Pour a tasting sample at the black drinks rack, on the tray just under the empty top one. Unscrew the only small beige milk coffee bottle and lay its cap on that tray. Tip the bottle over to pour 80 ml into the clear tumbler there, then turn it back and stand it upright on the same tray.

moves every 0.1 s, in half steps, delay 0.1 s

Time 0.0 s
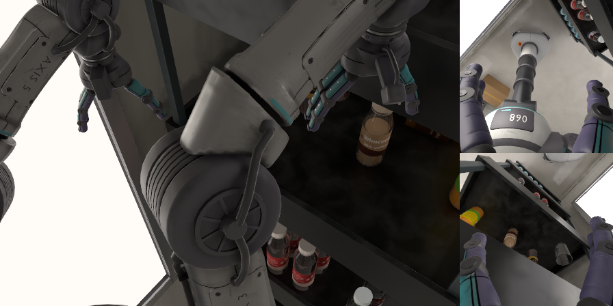C551 R526585328500600500400500492083t500450596i508549597m492549597e490571297 L458604349500600500600500509083t500550596i508451597m492451597e429589311

hold
R494506500502500504500t500504500i500496500m500496500 L496504499500502506500t500496500i500504500m500504500
R486518501504500511500t500507500i500493500m500493500 L488510498501506514500t500493503i500506502m500506502
R473538504511504525500t500507500i500496500m500496500 L479518498505512525500t500477504i500518504m500518504
R461558509519510540500i500496500m500496500 L469528497509522539500t500499499i500501499m500501499
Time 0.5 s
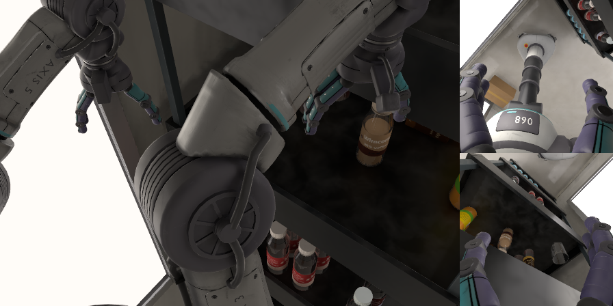C551 R523589329490599504401490493075t500456596i508543597m492543597e488571295 L456607349489599502599511504072t500541599i508458599m492458599e426588311

R458568512525516548500t500503500i500496500m500496500 L464534499510532547500t500490501i500508501m500508501
R463566516530524549500 L464536499510540550500t500510496i500493497m500493497
R475560521531530547500i500501500m500501500 L466534500511544549500i500494498m500494498
R486552525532532546500t500512501i500491501m500491501 L470530501512548544500
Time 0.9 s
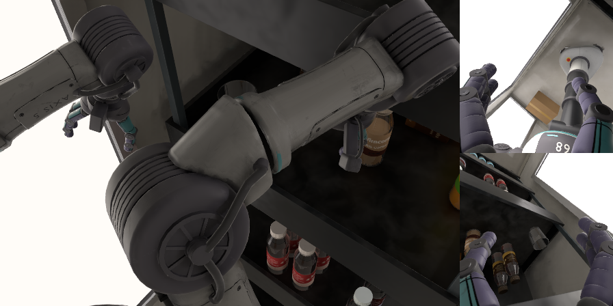C551 R514604333459586530410456503069t500459596i508540597m492540597e484570292 L447614349457588518586546479073t500542597i508458598m492458598e421584309

R498544527532534546500t500499500i500499500m500499500 L475526502513552540500t500504499
R508538531531536544500t500503500i500497500m500497500e522498514 L478524505513552537500
R516534534530540541500t500516499i500488500m500488500e524504531 L482520509514554536500
R523530538530540541500t500498499i500502499m500502499e526510540 L485518511514556536500
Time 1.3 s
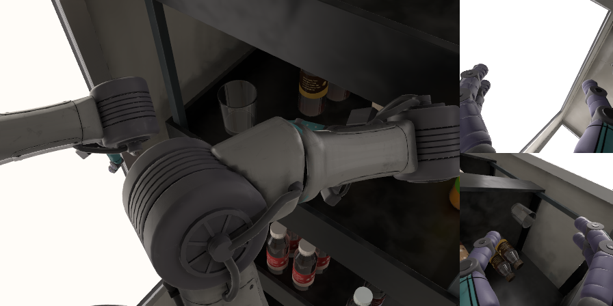C551 R515612341447558561433427511056t500467597i508534598m492534598e489570295 L442619351446570547555571456080t500546596i508455597m492455597e416580306

R530526539530540541500e539508538 L487518512514556533500
R535524540528540542500e542512541 L490516515517556530500
R536522541526540543500e543516542 L494514516518558528500
R539522541525542545500e551516533 L496512517518558528500
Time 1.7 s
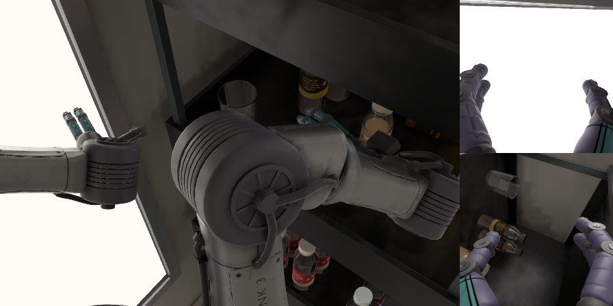C551 R523617350456526586464407509065t500461596i508538597m492538597e498573304 L440623355459550576514586451080t500546596i508455597m492455597e411578304

R540522539524540546500 L498512521521558528500
R540524536522538548500 L503512524522556527500
R538526535518538550500 L509512526522556527500
R537528534517536551500 L510514529524556528500
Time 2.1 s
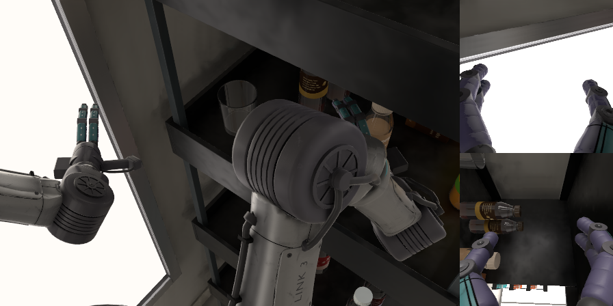C551 R532623358480499598501400499066t500461596i508539597m492539597e511577309 L441625360488530595477592468080t500546596i508455597m492455597e405578304

R534530531514534554500 L512518529526554528500
R532532530512532554500 L516520527529554527500
R531534526510530556500 L521526528532552530500
R526538522508528559500 L521534528534548534500e491544542
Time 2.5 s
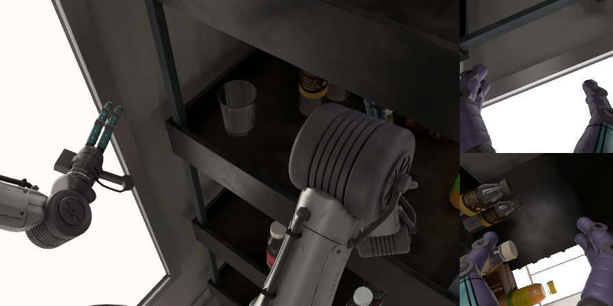C551 R540630365508486599540410484066t500461596i508539597m492539597e523583311 L445630367523510597450587503080t500546596i508455597m492455597e402583310

R523540519505526559500 L522544524536546535500e499550544
R520542517504522561500 L523554519537542537500e515554544
R518544513501518561500 L524570512539538541500e528560545
R515548510500516562500 L522584505541532545500e535568543
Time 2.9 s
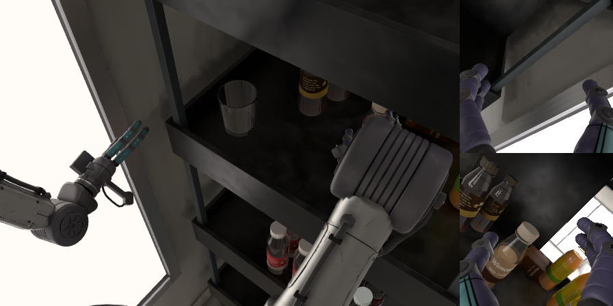C551 R545641369532495595576442471066t500461596i508539597m492539597e532589311 L451645371555495584433558547080t500546596i508455597m492455597e405596320

R514550509497514563500 L520596498539528546500
R512550508495510564500 L518606491537522547500
R509548505494508563500 L514606486534516547500
R507546504492504559500 L510600485529510543500e521580515
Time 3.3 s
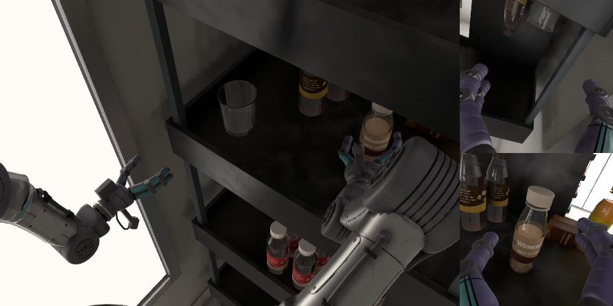C551 R548651371537513592591478466067t500461596i508539597m492539597e540595309 L455665369568495573429522567080t500546596i508455597m492455597e415614327

R506536502494502545500 L506580487521506534500e502566510
R503524503494500529500 L502556491513504522500
R502512501497500516500 L502530494505502512500
R501504498
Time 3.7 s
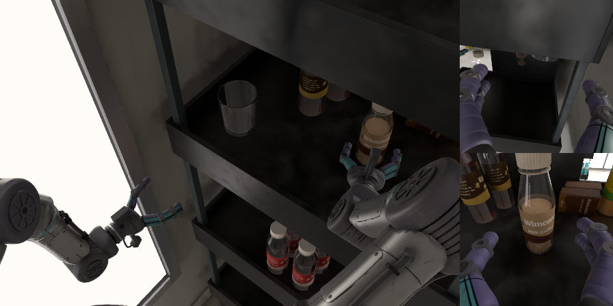C551 R549657371533525591594500466067t500461596i508539597m492539597e544598306 L456678367571500570430500571080t500546596i508455597m492455597e416624328

L500500500
hold
hold
hold
R505504512
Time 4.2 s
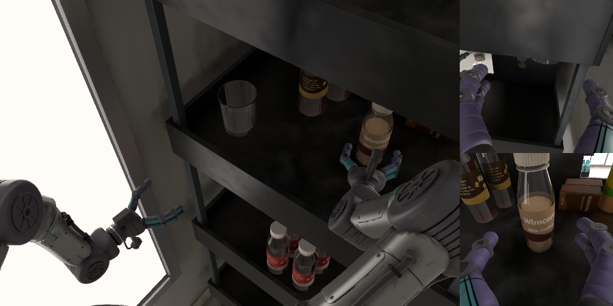C551 R549658372533525591594500466067t500461596i508539597m492539597e544598306 L456679367571500571429500571080t500546596i508455597m492455597e416624328

R511506527499500502500
R515510541
R517512551
R519514552
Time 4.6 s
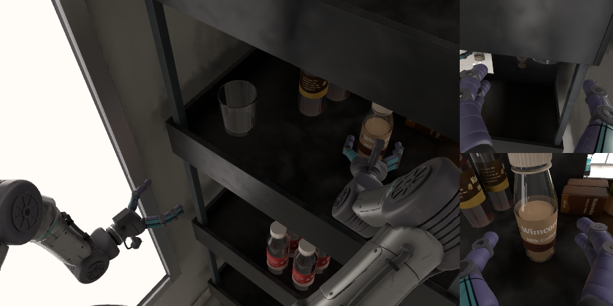C551 R552660380533526591594500466067t500461596i508539597m492539597e543602310 L456679367571500571429500571080t500546596i508455597m492455597e416624328

R518512547t500503500i500498500m500498500
R513510537t500506500i500495500m500495500
R510508529i500495500m500495500
R506502515t500503500i500495500m500495500
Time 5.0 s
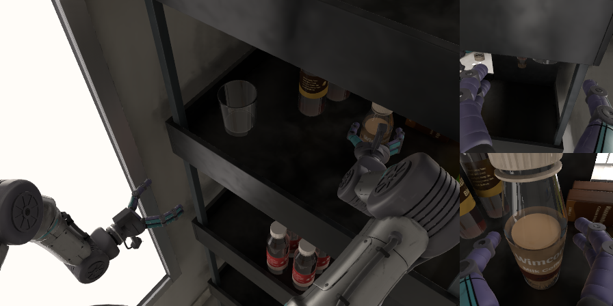C551 R555662389533526591594500466058t500465596i508535597m492535597e541607315 L456679367571500571429501571080t500546596i508455597m492455597e416624328

R502500504i500495500m500495500
Rt500501500i500495500m500495500
Rt500503500i500495500m500495500
Rt500506500i500493500m500493500
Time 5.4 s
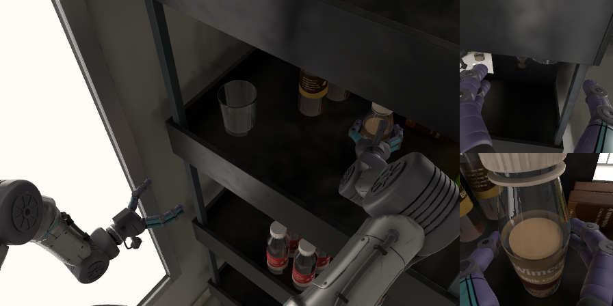C551 R555663389533526591594500466050t500468596i508529597m492529597e541608316 L456679367571500571429501571080t500546596i508455597m492455597e416624328

Rt500509500i500490500m500490500
Rt500504500i500499500m500499500
Rt500515498i500489498m500488498
Rt500531490i500476494m500476494
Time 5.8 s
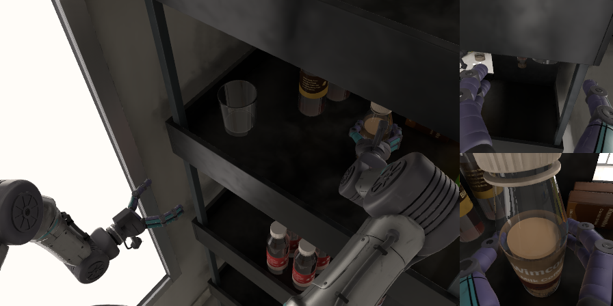C551 R555662389533526591594500466046t500470596i508527597m492527597e541608316 L456679367571500571429500571080t500546596i508455597m492455597e416624328

Rt500540480i500467487m500467487
Rt500539481
Rt500540479i500465486m500465486
hold
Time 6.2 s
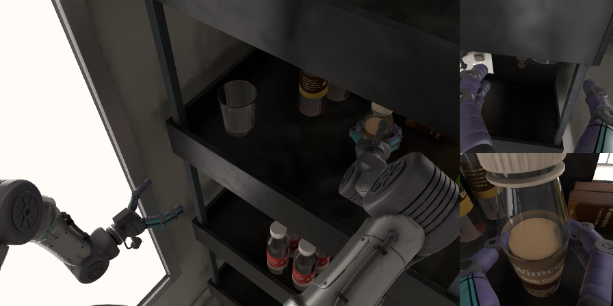C551 R555663389533526591594500466043t500472596i508527596m492527596e541608316 L456679367571500571429501571080t500546596i508455597m492455597e416624328

hold
R497484495500492500500
R493466489500484500500
R489442483500474500500
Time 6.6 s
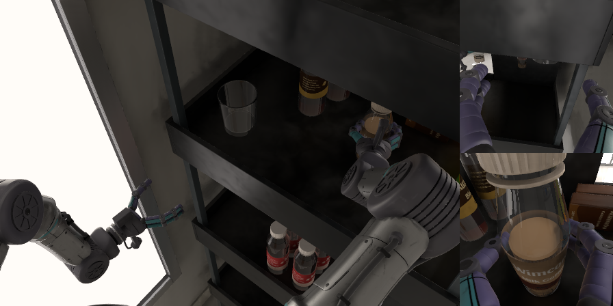C551 R555659388528526592596500471043t500472595i508527596m492527596e543606312 L456679367571500571429501571080t500546596i508455597m492455597e416624328

R477426478499464502500e526458433
R451432471497462500500e518462439
R428452468498466499500e509470452
R412472470500472500500e494472476
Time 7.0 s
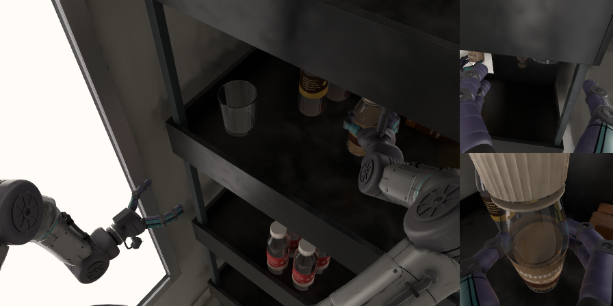C551 R544646383502528596600500498043t500472595i508526596m492527596e547598299 L456679367571500571429500571080t500546596i508455597m492455597e416624328

R403488473500476500500
R399496474500478500500
R399496474500480500500
R399496477500480500500
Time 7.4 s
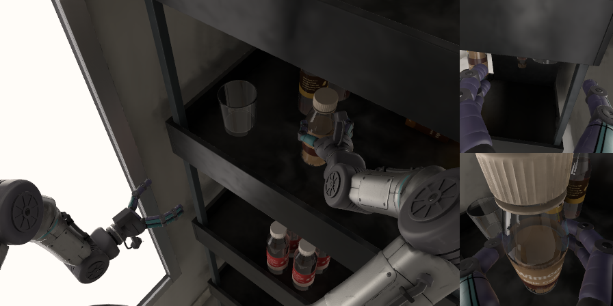C551 R522644377486528595599500515043t500472595i508526596m492527596e543592301 L456679367571500571429501571080t500546596i508455597m492455597e416624328

R399496483500480500500
R399496493500480500500
R398496500500482500500
R397496507500482500500
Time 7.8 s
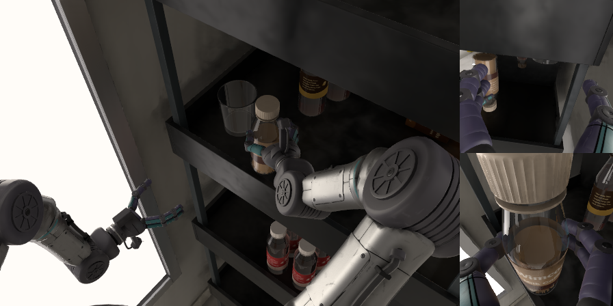C551 R496644375471528591595500530043t500472595i508526596m492527596e534589308 L456679367571500571429501571080t500546596i508455597m492455597e416624328

R397496513502482501500e434492547
R399502508502482501500
R399512498500480500500
R406524481500476500500
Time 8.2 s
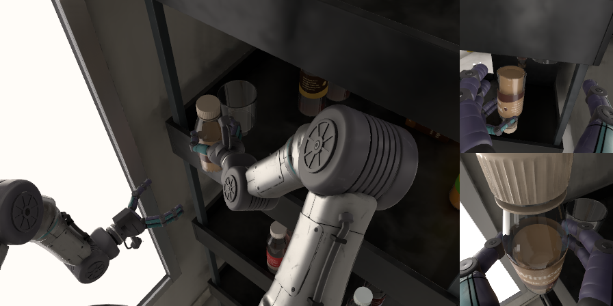C551 R476645377459527587591500542043t500472595i508526596m492527597e519588318 L456679367571500571429501571080t500546596i508455597m492455597e416624328

R415534465500474500500
R425542455499474502500
R434548454500476500500
R450546460500482500500
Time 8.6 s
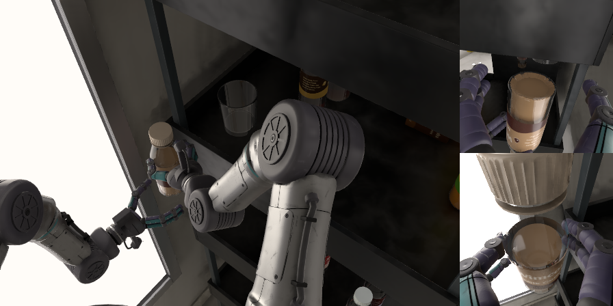C551 R457655367442527577580500560043t500472595i508526596m492527597e511595326 L456679367571500571429501571080t500546596i508455597m492455597e416624328

R466542472500488500500
R477540481500492500500
R484540484 Lt500497500i500502500m500502500
R489536488500498500500 Lt500494500i500506500m500506500
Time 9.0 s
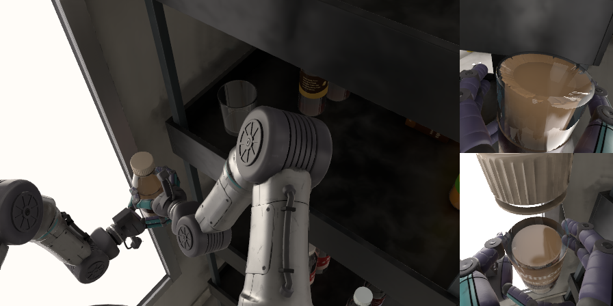C551 R452665362439528574577501564043t500472595i508526596m492527596e506603331 L456679367571500571429501571077t500545596i508456597m492456597e416624328

R494528492500498500500
R497516495 Lt500496500i500505500m500505500
Li500505500m500505500
Lt500498500i500505500m500505500
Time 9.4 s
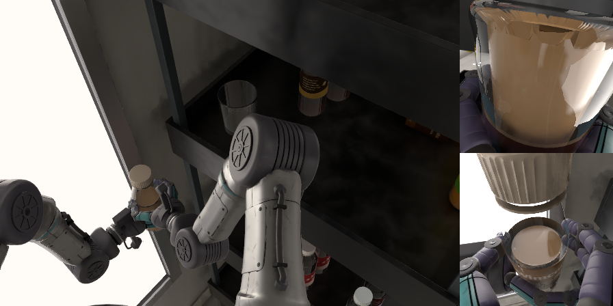C551 R452668362438528573576501564043t500472595i508526596m492527596e504607333 L456679367571500571429501571065t500539596i508463597m492463597e416624328

Lt500498500i500505500m500505500
Lt500497500i500505500m500505500
Lt500497500i500505500m500505500
Lt500496500i500505500m500505500
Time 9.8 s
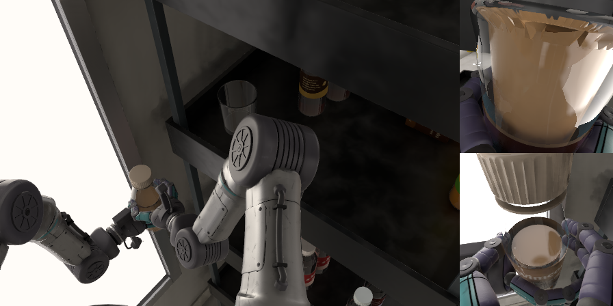C551 R452668362438528573577501564043t500472595i508526596m492527596e504607333 L456679367571500571429501571056t500536596i508469597m492469597e416624328

Lt500496500i500505500m500505500
Lt500496500i500505500m500505500
Lt500496500i500505500m500505500
Lt500496500i500505500m500505500
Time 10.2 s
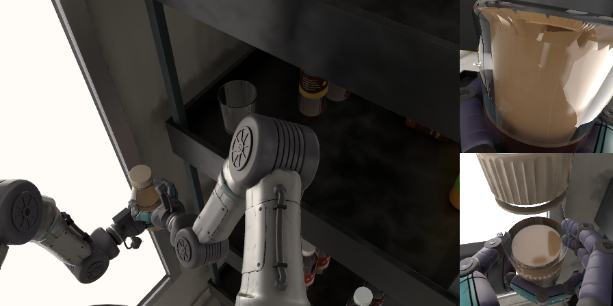C551 R452668362438528573577501564043t500472595i508526596m492527597e504607333 L456679367571500571429501571047t500532596i508474597m492474597e416624328

Lt500496500i500505500m500505500
Lt500496500i500505500m500499500
Lt500496500i500505500m500499500
Lt500502500i500505500
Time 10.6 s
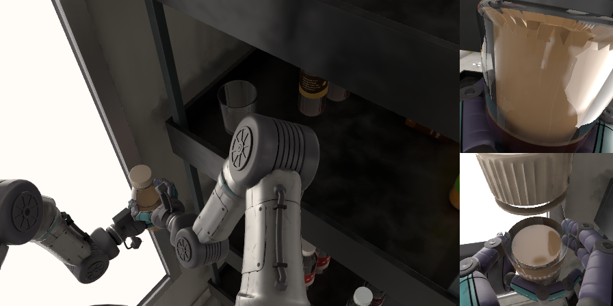C551 R452668362438528573577501564043t500472595i508526596m492527597e504607333 L456679367571500571429501571038t500527596i508480597m492475597e416624328

Lt500493499i500505499m500507499
Lt500492499
Lt500491499
Lt500493499i500506499m500505500
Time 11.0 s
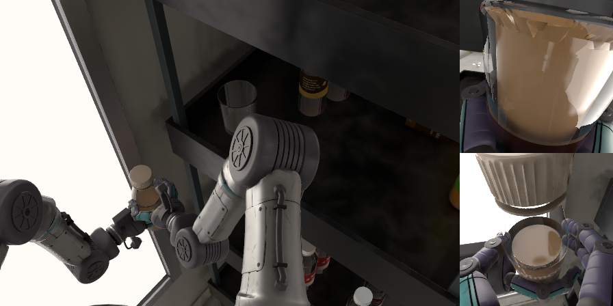C551 R452668362438528573577500564043t500472595i508526596m492527597e504607333 L456679367571500571429501571027t500521595i508483596m492481596e416624328

Li500507499m500505500
Lt500496500i500507499m500506500
Lt500495499m500506499
Lt500493499m500506499
Lt500492498i500505499
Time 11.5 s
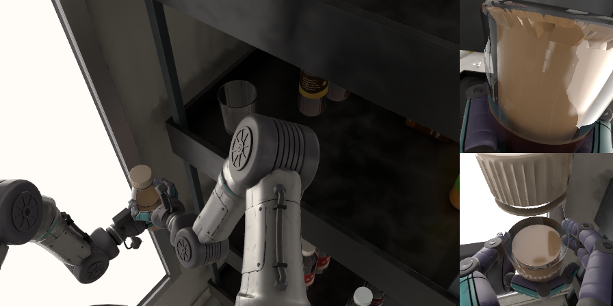C551 R452668362438528573576500564043t500472595i508526596m492527597e504607333 L456679367571500571429500571020t500518595i508488595m492485595e416624328

hold
Lt500491498i500506499m500506499
Lt500490497i500507498m500507498
hold
Lt500489497i500508498m500507498
Rt500532488i500472491m500472491 Lt500488496
Rt500512499i500490499m500490499 Lt500487496i500508498m500507499
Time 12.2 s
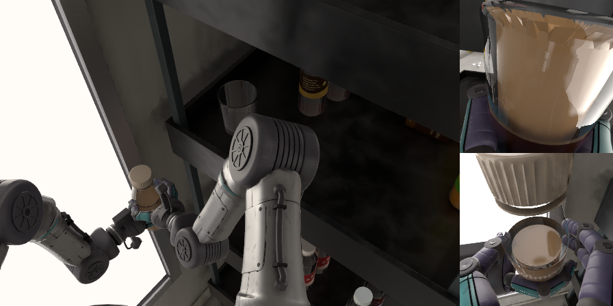C551 R452668362438528573576500564043t500472595i508526597m492527597e504607333 L456679367571500571429500571017t500517594i508490594m492487594e416624328

Rt500499500i500500501m500500501
Ri500501500m500501500 Lt500485495i500509497m500508498
hold
Rt500500499i500500499m500500499 Lt500483493i500509497m500509497
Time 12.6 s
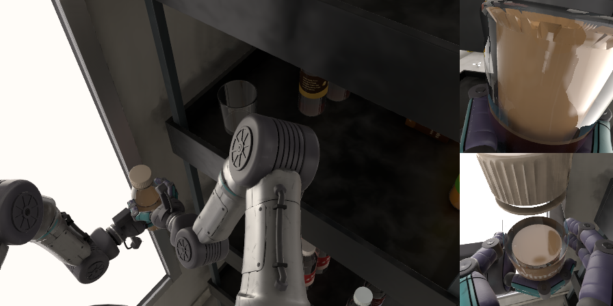C551 R452668362438528573577501564048t500470596i508529597m492529597e504607333 L456679367571500571429500571015t500516594i508491594m492488594e416624328

Rt500498500i500502500m500502500
Rt500494500i500507500m500506500 Lt500482492i500510497m500509498
Rt500492501i500509500m500508500
Ri500506500m500506500 Lt500481492i500511497m500510498
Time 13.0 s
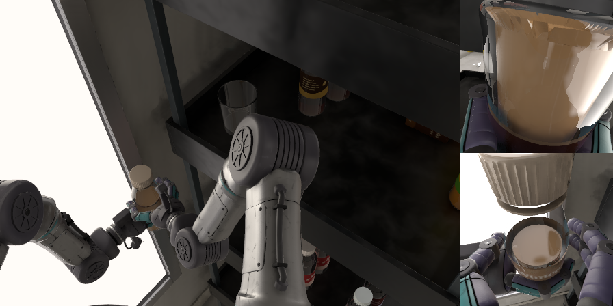C551 R452667362438528573577501564061t500463596i508536597m492535597e504607333 L456679367571500571429501571014t500516594i508491593m492489593e416624328

Rt500497500 Lt500480491i500512496m500511497
Lt500479490m500512497
hold
Lt500477488i500513495m500512496
hold
Lt500476487i500514495m500513495
hold
Lt500475486i500514495m500513496
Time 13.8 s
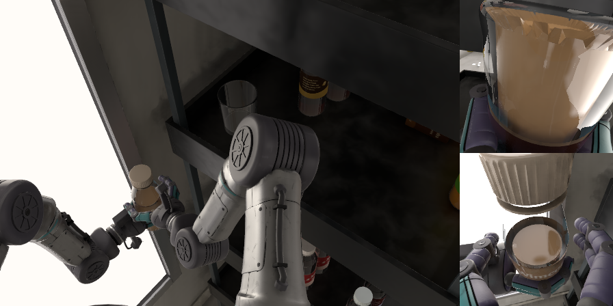C551 R452668362438528573577501564064t500462596i508537597m492537597e504607333 L456679367571500571429501571012t500515593i508492593m492491593e416624328

Lt500474485i500515494m500514496
Lt500473484i500516493m500514495
R500496500497494495500
R503488500492488488500 Lt500472482i500516493m500516494
R503478500483478480500
R503472500475470471500 Lt500471480i500517492m500516493
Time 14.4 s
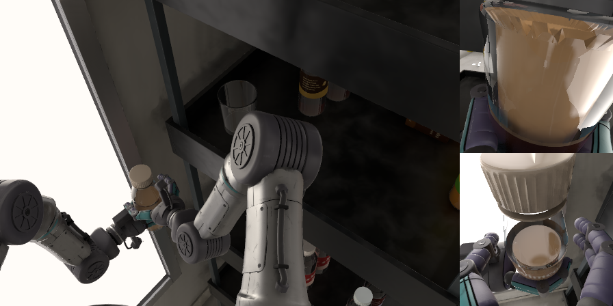C551 R452666362435535568572499569064t500462596i508537597m492537597e506600330 L456679367571500571429501571012t500515593i508493592m492491592e416624328

R506468500467472464500
R506466500461478462500
R503466503457492461500
R499466502453508460500
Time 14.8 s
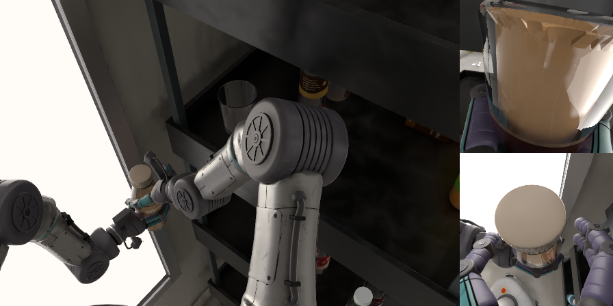C551 R453659362441571540559503581064t500462596i508537597m492537597e508588322 L456679367571500571429500571011t500515593i508493592m492492592e416624328

R496470499451522461500
R496474499453532466500
R494478500458538469500e440492491
R496482502461540472500t500504500i500499500m500499500 Li500516494m500515495
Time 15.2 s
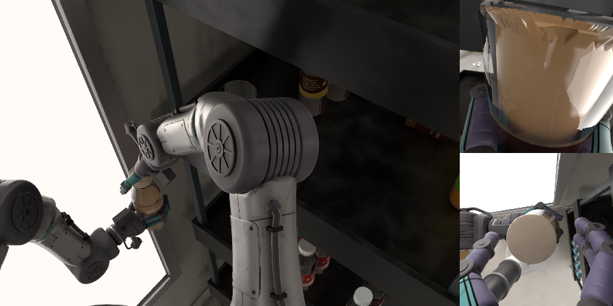C551 R452653362466591522574511566064t500462596i508537597m492537597e495583317 L456679367571500571429501571011t500515593i508493592m492492592e416624328

R497490500467544477500t500508500i500495500m500495500
R498496499475548484500t500506500
R498500499482550490500i500495500m500495500
R498504499486552491500i500496500m500496500
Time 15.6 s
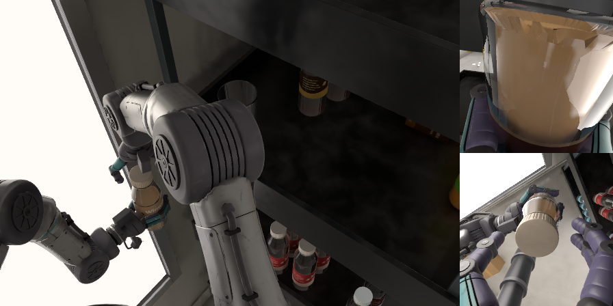C551 R452651362486599509594511533054t500468596i508533597m492533597e485584317 L456679367571500571429501571012t500515593i508493593m492491592e416624328

R498506499488552492500
R500504500490548494500i500499500m500499500
R500504500494536495500t500507500i500493500m500493500
R498502499495524496500t500499500i500499500m500499500e496506505
